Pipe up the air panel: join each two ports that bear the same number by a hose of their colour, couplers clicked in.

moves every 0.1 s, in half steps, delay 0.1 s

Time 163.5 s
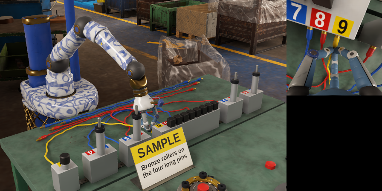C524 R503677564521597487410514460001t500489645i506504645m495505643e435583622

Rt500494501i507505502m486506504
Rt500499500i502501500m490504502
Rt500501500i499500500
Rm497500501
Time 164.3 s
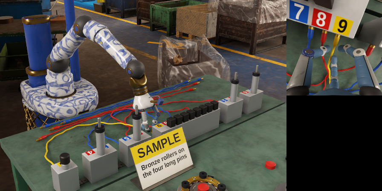C524 R503674565521597487410514459026t500480646i517510646m480511647e434582623

R467422539500512502500
R449434550498520502500
R433456552498526502500
R417478540499528504500
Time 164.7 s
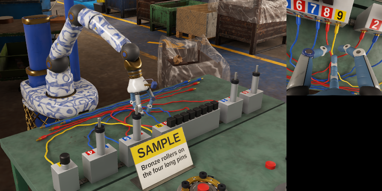C524 R497660571520597485407513466024t500480646i517510646m483510646e426570633

R404496522499528506500
R398510510499526506500
R400516504499526504500
R399518502499528504500
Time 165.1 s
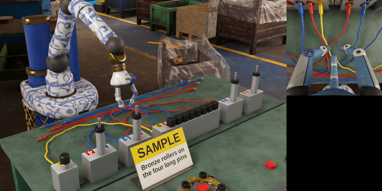C524 R478657578514597479402511485024t500480646i517510646m483510646e416561644

R399518500501528506500
R399518500501528506500
R399518500499528506500
R399518502499526506500
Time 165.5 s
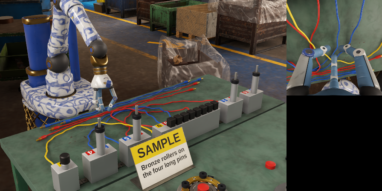C524 R453661579506597477401508509024t500480646i517510646m483510646e408557649

R399518500501526506500
R401518500501528506500
R401516500501528506500
R401518500499528506500
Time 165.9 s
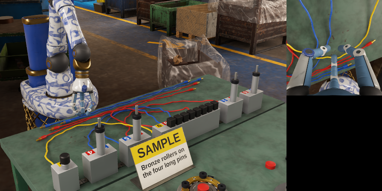C524 R430665579498597476404505529024t500480646i517510646m483510646e401555652

R401520500499526504500
R403526500501526504500
R409534501501526506500
R429536500501520506500
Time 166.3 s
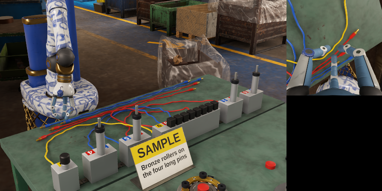C524 R411669579491597477411503546024t500480646i517510646m483510646e398555652

R452532501500512502500
R474520500
hold
hold
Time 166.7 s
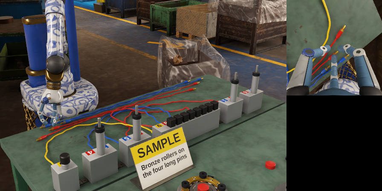C524 R397676579486597479418501557024t500480646i517510646m483510646e399556647

hold
R494510489500504502500
R489524479500508502500
R489536477500512500500e518516453
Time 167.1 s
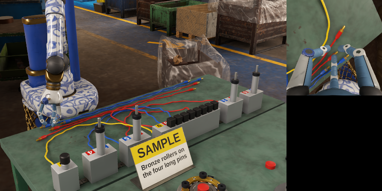C524 R396678579485597479418500558024t500480646i517510646m483510646e400557646

R489542481500512498500
R492538489500508500500
R497528496
R500514500
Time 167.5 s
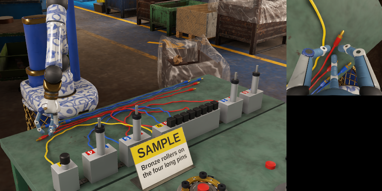C524 R393686575483597481423500564024t500480646i517510646m483510646e404561636

hold
Rt500501500i499499500m497501502
Rt500506498i492495497m504497499
Rt500514494i483490490m513492493
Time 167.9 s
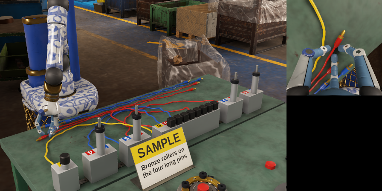C524 R394687575483597481423500564020t500481646i516510646m487508644e405561635

R500506500t500527484i468482475m528483478
R500504500t500535473i462478458m537478459
R500504500t500532475i467479463m533480463
R500506500t500534471i466479458m535478457
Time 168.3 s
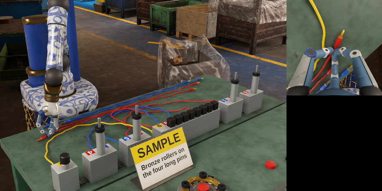C524 R394688574483597480423500564000t500489643i504504640m495505641e405561634

Ri466479459m534477458
hold
hold
hold
